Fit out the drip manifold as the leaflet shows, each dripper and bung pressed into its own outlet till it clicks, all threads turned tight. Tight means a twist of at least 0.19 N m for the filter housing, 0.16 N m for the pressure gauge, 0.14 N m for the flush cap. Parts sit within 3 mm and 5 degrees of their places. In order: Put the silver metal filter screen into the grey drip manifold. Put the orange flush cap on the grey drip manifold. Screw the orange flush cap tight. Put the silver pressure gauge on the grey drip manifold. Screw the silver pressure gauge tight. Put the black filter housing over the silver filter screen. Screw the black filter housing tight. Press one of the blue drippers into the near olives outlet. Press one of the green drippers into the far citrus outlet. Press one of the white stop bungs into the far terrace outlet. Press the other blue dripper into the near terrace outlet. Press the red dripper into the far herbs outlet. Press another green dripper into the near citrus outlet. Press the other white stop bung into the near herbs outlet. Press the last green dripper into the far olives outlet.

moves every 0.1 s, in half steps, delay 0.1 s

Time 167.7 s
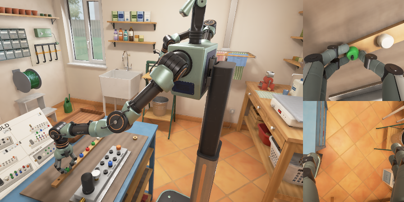C523 R516575607472590533515471594126t500425646i512574647m488574647e608498600 L393676429500600500568501573014t500516645i512484647m488486647e469596419

L510460498502500504500
L522460495501500514500i500508497
L536472493501500521500t500491496m500507497
L548478495501500527500t500490496i500509497
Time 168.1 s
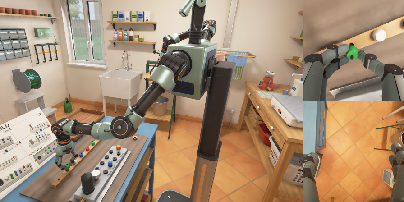C523 R515575607472590533515471594126t500425646i512574647m488574647e608498600 L395669429493600500568505574014t500516645i512484647m488486647e474599412

L556476494503500531500
L566474495503500534500
L583468496504500524500
L602462495502500504500
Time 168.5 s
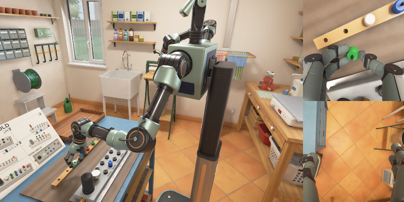C523 R516575607472590533515471594126t500425646i512574647m488574647e608498600 L408664428471596502565519574014t500516645i512485647m488486646e493602394

L600466494501502480500
L588476494497502459500
L571486496497500456500
L552494496498500465500
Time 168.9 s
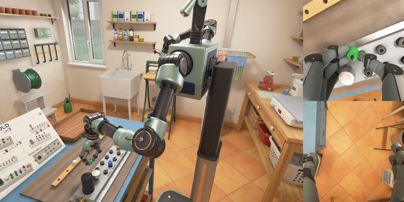C523 R516575607471590533515471594126t500425646i512574647m488574647e607498599 L428658427487599501568508573014t500516645i512485647m488486646e500595379

L532498495499500479500
L515498497499500492500
hold
hold
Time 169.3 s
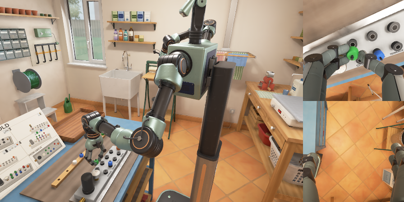C523 R516575607472590533515471594126t500425646i512574647m488574647e607498600 L434658426500600500568500573014t500516645i512485647m488486646e499594380

L498510499
L497522500497502500500t500479490i500517493m500515494
L499526502t500466479i500528486m500526487
L502524501t500460471i500534481m500533482
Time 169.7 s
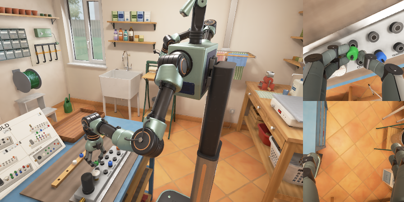C523 R516575607472590533515470594126t500425646i512574647m488574647e607498599 L434661426500600499569501573012t500515645i512485646m488486646e499596382

L501522498i500534480m500533481
L503520497i500535480
L503520500t500463473
L504520501
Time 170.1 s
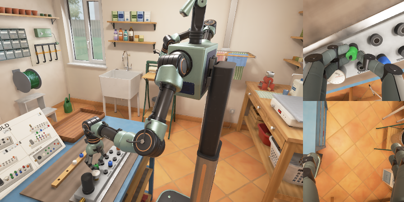C523 R516575607472590533515471594126t500425646i512574647m488574647e607498599 L434666426500600499569501573010t500513643i512485646m488486646e501599385

L504518501
L504520501
L504528498
L504532498
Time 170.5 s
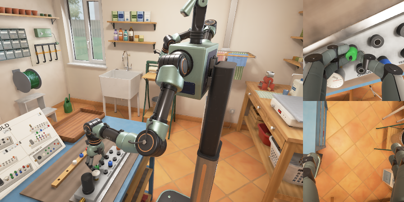C523 R516575607471590533515471594126t500425646i512574647m488574647e607498599 L434668426498600498569503573010t500513643i512485646m488486646e502601387

L504532498
L504530498t500465476i500533483m500532483
L503520497t500469480i500530485m500529486
L501510498t500471483i500528487m500527488
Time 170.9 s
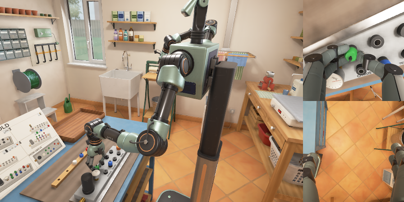C523 R517575607471590533515471594126t500425646i512574647m488574647e607498600 L434669427497600498569503572010t500512643i512485646m488485645e502602387

L501500498t500472484i500526488m500526489
L501492498t500473485m500525489
L501490498t500473485i500524489m500524489
Lt500474486i500522490m500522490
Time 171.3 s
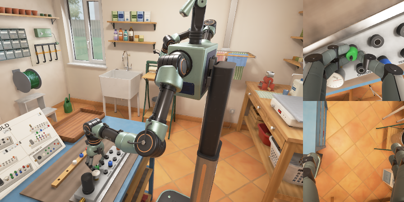C523 R515575607472590533515471594126t500425646i512574647m488574647e607498599 L434668426499600498569502573011t500514644i512485646m488486646e502601386

Lt500476487i500520491m500520491
Lt500478488i500519492m500518492
Lt500483493i500514495m500513495
L502494501t500494498i500505499m500505499
Lt500501500i500499500m500499500
Lt500502500i500498500m500498500
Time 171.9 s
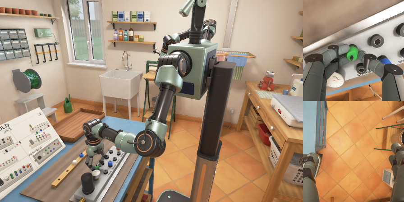C523 R516575607472590533515470594126t500425646i512574647m488574647e608498599 L434668426500600498569501573013t500515645i512485647m488486646e502601386

L500492500t500503499i500497499m500497499
L499478502500498503500t500503499i500497499m500497499
L492466504502498507500t500506500i500495499m500494499
L474472513505496519500t500505501i500495500m500495500
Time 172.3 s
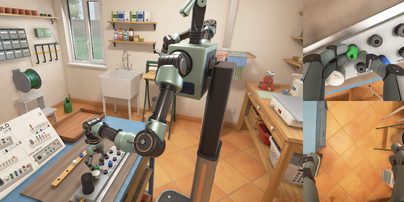C523 R516575607472590533515471594126t500425646i512574647m488574647e607498600 L433666427499600499568502573019t500518644i512482646m488482646e501600385

L454486522508494535500t500504501m500496501
L433498531510490542500
L418504537511488537500
L410508540509486515500
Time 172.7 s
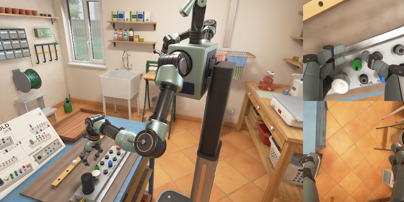C523 R516575607472590533515470594126t500425646i512574647m488574647e607498599 L424662431478597503563512576029t500523645i512477646m488477646e502600385

L410510540503486490500
L420510538498488470500
L433510531495490462500
L450508524494494467500
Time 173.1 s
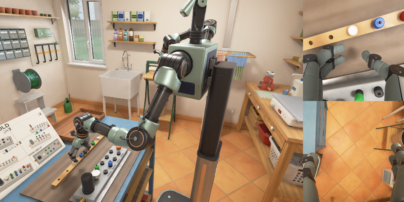C523 R516575607472590533515470594126t500425646i512574647m488574647e607498599 L405664439480598504556508583029t500523645i512477646m488477647e489605405

L463504517495496475500
L481502510499498486500
L495498503
hold
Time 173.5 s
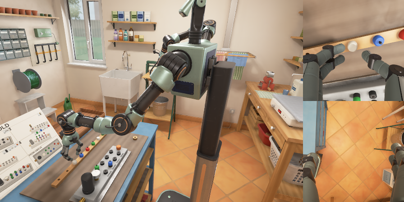C523 R515575607472590533515471594126t500425646i512574647m488574647e608498600 L396666444500600501554499584029t500523645i512477646m488477647e473600422

hold
hold
hold
L503514497498500499500
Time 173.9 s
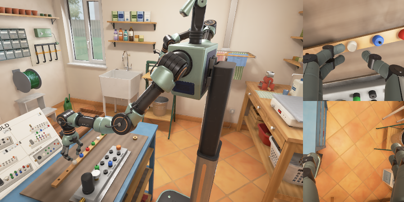C523 R516575607471590533515471594126t500425646i512574647m488574647e608498600 L397666444500600501554500584029t500523645i512477646m488477647e473600422

L504528495
L503536497
L501534498t500498500i500502500m500503500
L503528500
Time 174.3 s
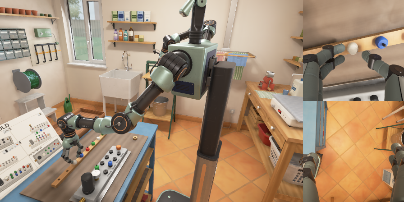C523 R516575607472590533515471594126t500425646i512574647m488574647e608498600 L397671444501600500554500584029t500523645i512477646m488477647e472599424

L503518500m500502500
L501508498t500497499i500502499m500503499
L501500498t500500501i500500501m500501500
Lm500499500
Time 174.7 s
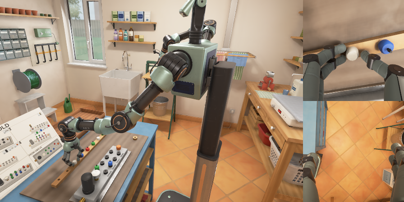C523 R516575607472590533515471594126t500425646i512574647m488574647e608498600 L397676444501600500554500584025t500521645i512479646m488479646e472599425

Lt500498501i500502501m500503501
Lt500495500i500505500m500504500
Lt500494500i500506500m500505500
Lt500494500i500506500m500506500
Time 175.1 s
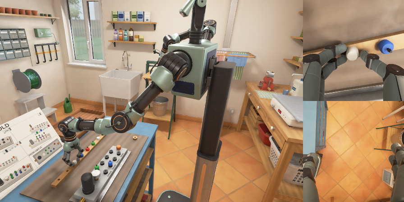C523 R516575607471590533515471594126t500425646i512574647m488574647e608498600 L397676444500600500554500584021t500519646i512481647m488482647e472599425

Lt500499500i500505500m500505500
Lt500497498i500502499m500502499
Lt500492497i500505498m500504498
Lt500488495i500507497m500507497
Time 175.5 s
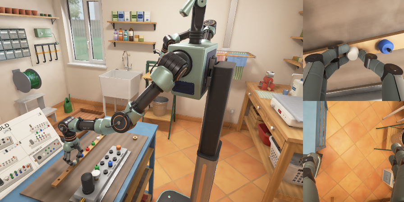C523 R516575607471590533515471594126t500425646i512574647m488574647e608498600 L397676444500600500554500584016t500518646i512484647m488485647e472599425

Lt500488495
Li500509497m500508497
Lt500489496
Lm500509497
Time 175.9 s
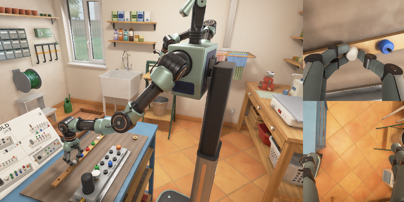C523 R516575607472590533515471594126t500425646i512574647m488574647e608498600 L397676444500600500554500584013t500515645i512484647m488485647e472599425

hold
L501496498
L506478499500500503500
L511460499501500506500
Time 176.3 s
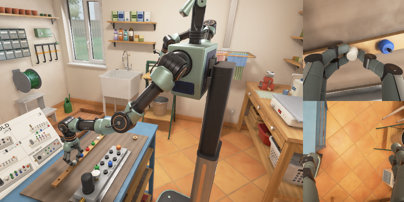C523 R516575607472590533515471594126t500425646i512574647m488574647e608498600 L397676444501600500554500584013t500515645i512484647m488485647e472599425

L528460500503500515500
L544470503507500523500
L557476503510500529500
L566474507510500532500
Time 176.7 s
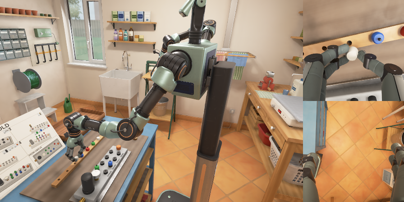C523 R515575607472590533515471594126t500425646i512574647m488574647e608498600 L402669444490599502554504584013t500515645i512484647m488485647e482605416

L578470509510500532500
L595466513
L607464518501500496500
L601470518493500474500
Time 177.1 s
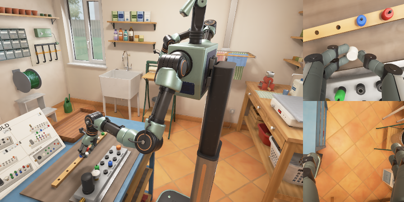C523 R516575607472590533515471594126t500425646i512574647m488574647e607498599 L418662446471595508552509585013t500515645i512484647m488485647e503609400

L587478514487500459500
L567488513489500460500
L551496510491500470500
L530500504497500482500
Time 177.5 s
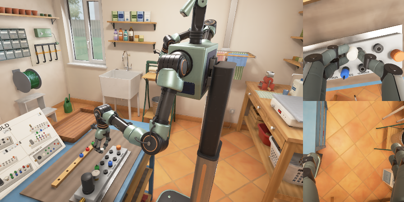C523 R516575607472590533515471594126t500425646i512574647m488574647e607498599 L437658449492600502553503585013t500515645i512484647m488485647e506611404

hold
hold
hold
hold
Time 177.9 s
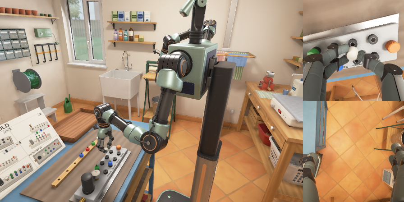C523 R516575607471590533515471594126t500425646i512574647m488574647e607498600 L441658450500600500553500585013t500515645i512484647m488485647e506612406

hold
hold
L501500498
hold
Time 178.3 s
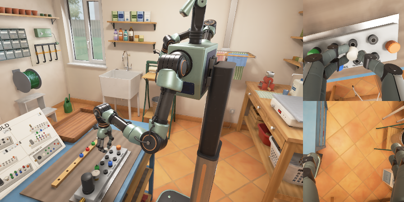C523 R516575607472590533515471594126t500425646i512574647m488574647e607498599 L441658450500600500553500585013t500515645i512484647m488485647e506612407

hold
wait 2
L503510500497500503500t500486494i500513495m500512495
L503522500t500473485i500523489m500522489
L503526500497502503500t500461473i500533481m500533481
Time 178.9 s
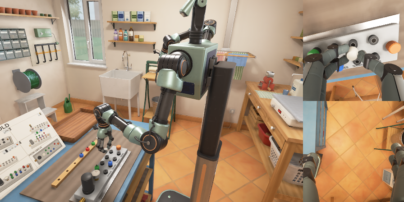C523 R516575607472590533515471594126t500425646i512574647m488574647e607498599 L441659450499600499553501585013t500515645i512485647m488485647e507612407

L503524500t500460471i500534480m500533481
L503522497500500500500t500461472
L501520498t500462473i500534480
L501520498
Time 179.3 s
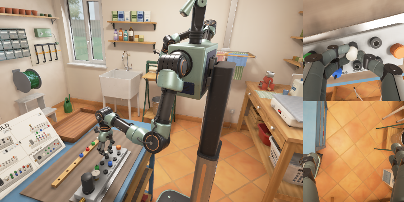C523 R516575607472590533515471594126t500425646i512574647m488574647e607498599 L441665450498600498554502584010t500513644i512485646m488486646e509613409

L503520500
L506524499
L506528499
L504534498t500462472i500533481
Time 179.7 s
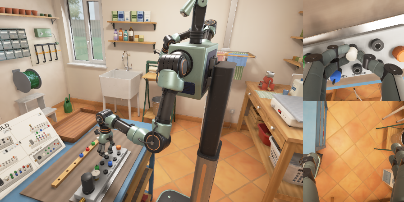C523 R516575607471590533515471594126t500425646i512574647m488574647e607498600 L441667450498600498554503584010t500513644i512485646m488486645e510614410

L504532498
L505532497
L505530497t500464475i500532484m500531484
L503520497t500467479i500529486m500528486
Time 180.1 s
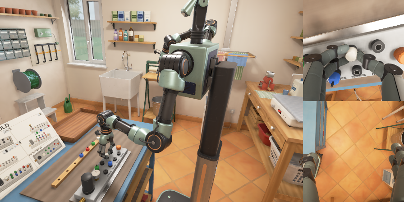C523 R517575607471590533515471594126t500425646i512574647m488574647e607498600 L441669451497600498554504584010t500512643i512485645m488485645e510614411

L503510497t500469481i500528487m500527487
L503500497t500471482i500527488m500526488
L501492498t500471483i500526489m500525489
L501490498t500472485i500524490m500523490
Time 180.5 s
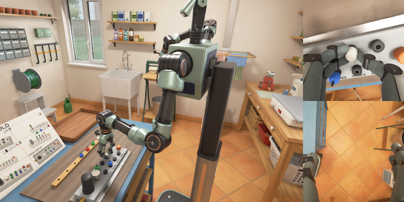C523 R516575607472590533515471594126t500425646i512574647m488574647e607498599 L441668451498600498554503584011t500513644i512484646m488485645e510614411

Lt500473485m500522490
Lt500475486i500522491m500521491
Lt500477488i500520492m500519492
Lt500483492i500514495m500514495
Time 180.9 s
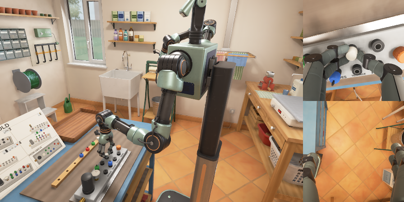C523 R516575607472590533515471594126t500425646i512574647m488574647e608498599 L441668451499600498554502584011t500513644i512484646m488485646e510614410

L501494498t500494498i500505499m500505499
L501496498t500501500i500499500m500499500
Lt500502500i500498500m500498500
L501492498t500502499i500497499m500497499
L497478500502500501500t500503499i500496499m500496499
L490466502502498507500t500507500i500495500m500494500
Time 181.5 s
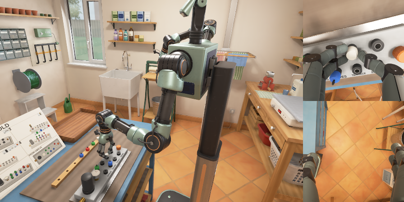C523 R516575607471590533515471594126t500425646i512574647m488574647e607498600 L441667450498600498554502584017t500516645i512481647m488482647e510614410

L471470504509494520500i500496500m500495500
L448486507515490533500t500505501
L426498509521484538500m500499500
L412504513521480535500
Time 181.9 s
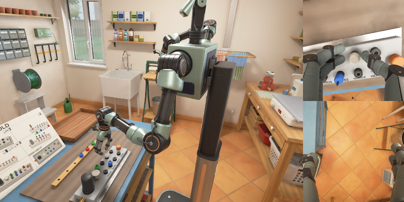C523 R516575607472590533515471594126t500425646i512574647m488574647e607498600 L434662452485599504550504587029t500523645i512477646m488477646e509612406

L402508516511478512500
L401510517503478487500
L414510517494482472500
L431510516489486466500
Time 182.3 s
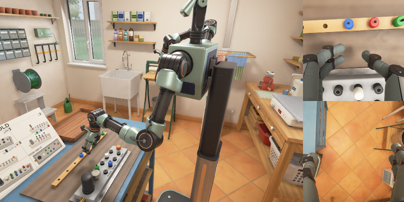C523 R516575607471590533515470594126t500425646i512574647m488574647e607498599 L414664455475596509536500593030t500524645i512477646m488477646e498611412

L447506511488490467500
L461504507492494475500
L477502502494498485500
hold
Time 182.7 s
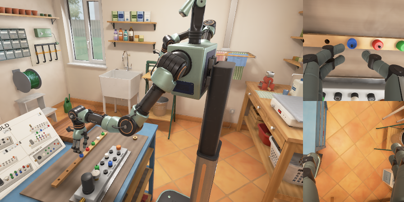C523 R515575607472590533515471594126t500425646i512574647m488574647e608498600 L402666458498600501528500596030t500524645i512477646m488477646e478604429

hold
hold
hold
L500500500
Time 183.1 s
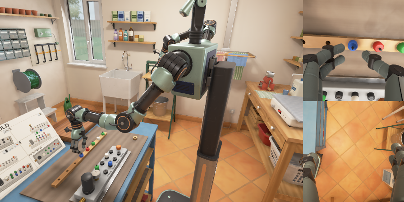C523 R516575607471590533515471594126t500425646i512574647m488574647e608498600 L401666458500600500528500596030t500524645i512477646m488477646e475602431

L500506500
L502518501502498501500
L503528500
L503536497
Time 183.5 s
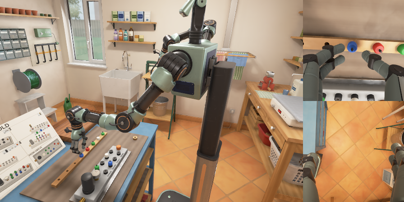C523 R516575607472590533515471594126t500425646i512574647m488574647e608498600 L401668459500600500528500596030t500524645i512477646m488477646e475602431

L501532498t500499500
L501524498t500496499i500503500m500503500
L501516498t500499500i500500501m500500501
Lt500496499i500503499m500503499
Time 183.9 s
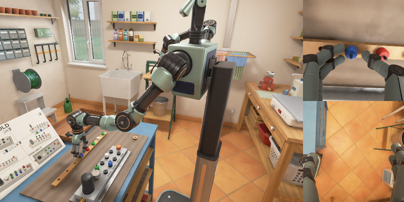C523 R516575607471590533515471594126t500425646i512574647m488574647e608498600 L401675459500600500527500596028t500523645i512477646m488477646e475602433

Lt500500501i500501500m500501500
Lt500496499i500504499m500504499
Lt500493498i500506499m500506499
Lt500496501i500504501m500504501
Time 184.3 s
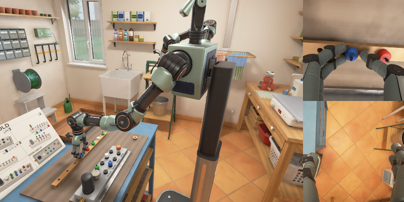C523 R516575607472590533515471594126t500425646i512574647m488574647e608498600 L401676459500600500527500596022t500519645i512480646m488480646e475602433

Lt500498501i500503501m500503501
Lt500502501i500499501m500499501
Lt500497499i500502499m500502499
Lt500493497i500505498m500505498
Lt500491496i500507497m500507497
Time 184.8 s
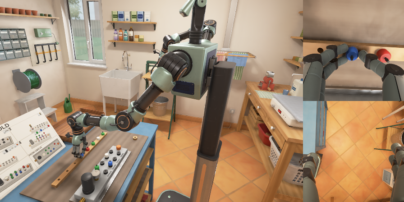C523 R516575607471590533515471594126t500425646i512574647m488574647e608498600 L401676458500600500527500596018t500517645i512483647m488482647e475602433

hold
Lt500491497i500508498m500508498
Li500507498
hold
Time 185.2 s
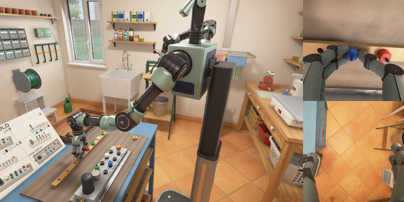C523 R516575607472590533515471594126t500425646i512574647m488574647e608498600 L401676458500600500527500596014t500515644i512484646m488484646e475602433

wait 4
L503498497
hold
hold
L505476497
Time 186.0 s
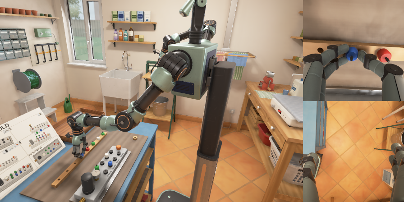C523 R516575607472590533515471594126t500425646i512574647m488574647e608498600 L401676458500600500527500596014t500515645i512484646m488484646e475602433

L511458496502500504500
L528456492504500514500
L546466488508498522500
L560472484510500526500
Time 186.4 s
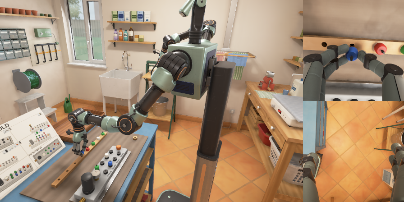C523 R515575607472590533515471594126t500425646i512574647m488574647e608498600 L403670458495600501527500596014t500515645i512484646m488484646e480605428

L569472482512500530500
L582472482512500530500
L595470479511500524500
L606470478
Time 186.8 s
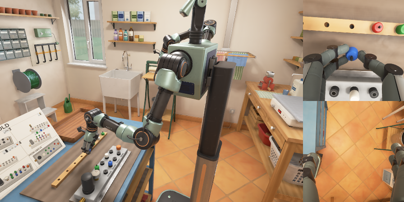C523 R516575607471590533515471594126t500425646i512574647m488574647e608498600 L417664455475596509527499596014t500515645i512484646m488484646e501612410

L610472476496500489500
L606478478490500471500
L590486481488500461500
L572496484488500464500
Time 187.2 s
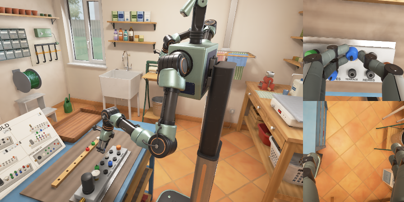C523 R516575607471590533515471594126t500425646i512574647m488574647e607498599 L440658450478597508527498596014t500515645i512484646m488484646e515610398

L554502490490500471500
L540504492492500481500
hold
L508500496500500497500
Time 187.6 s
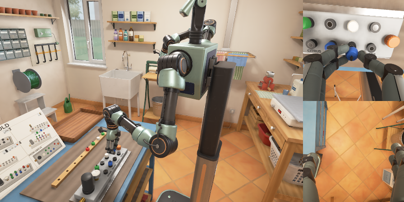C523 R516575607472590533515471594126t500425646i512574647m488574647e607498599 L452658447498600500527500596014t500515645i512484646m488484646e516611399

L501498498
hold
L498502499498502499500t500484493i500513495m500514494
L497514497497502495500t500471483i500524489m500525488
